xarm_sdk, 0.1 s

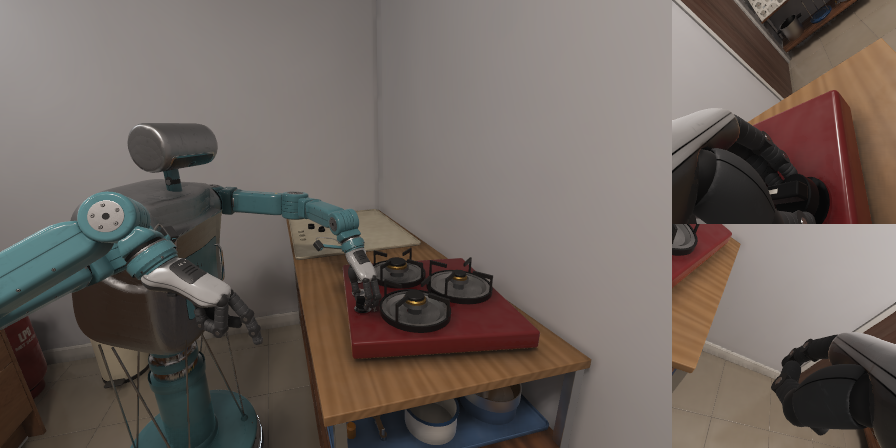R 402 -440 233, 0 0 -100, 99 -17 0, 0, tips 32 78 95, 29 110 121, 5 40 64. L 629 -86 87, 0 -1 -100, -58 82 0, 29, tips 15 -24 124, 21 -69 125, 4 -67 125. Base. Camera 626 -828 529, -7 95 -29, 100 6 -5
right.set_servo_cartesian([402.1, -440.0, 233.5, 179.8, 0.0, 80.5])
right.set_gripper_position(0)
right.move_thumb(32.4, 77.8, 94.8)
right.move_index(29.4, 110.4, 120.8)
right.move_middle(5.3, 39.9, 64.0)
left.set_servo_cartesian([629.1, -85.9, 87.3, -179.8, -0.2, -144.9])
left.set_gripper_position(259)
left.move_thumb(15.2, -24.0, 124.2)
left.move_index(21.2, -69.1, 125.1)
left.move_middle(4.4, -67.4, 125.0)
base.move(0.0, 0.0, 0.0)

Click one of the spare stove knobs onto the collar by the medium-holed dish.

right.set_servo_cartesian([402.7, -440.2, 232.9, 179.8, 0.0, 80.5])
right.move_thumb(32.3, 77.8, 94.8)
right.move_index(29.3, 110.3, 120.9)
right.move_middle(5.3, 39.9, 63.9)
left.set_servo_cartesian([629.3, -85.6, 80.7, -180.0, -0.2, -144.8])
left.set_gripper_position(126)
left.move_thumb(18.3, -55.4, 113.1)
left.move_index(20.3, -49.3, 118.8)
left.move_middle(4.7, -57.6, 121.8)
